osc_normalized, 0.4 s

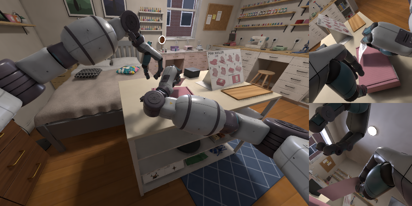R 834 -84 978, 74 -58 -34, 38 -6 92, 0, tips 22 48 152, 25 63 154, 9 56 79. L 851 61 981, -2 6 -100, -39 92 7, 26, tips 21 -35 153, 30 -81 155, 6 -82 154. Base. Head 4 34. Camera 286 7 1180, 83 6 -56, 7 -100 0

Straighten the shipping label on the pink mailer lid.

[0.044, 0.004, -0.084, 0.002, 0.004, 0.098, 1.00, 0.000, 0.000, 0.000, 0.000, 0.000, 0.000, 0.000, 0.000, 0.000, 0.000, 0.000, 0.000, 0.000, 0.000, 0.000, 0.57, 0.000, 0.000, 0.000, 0.000, 0.000, 0.000, 0.000, 0.000, 0.000, 0.000, 0.000, 0.000, 0.000, 0.000]
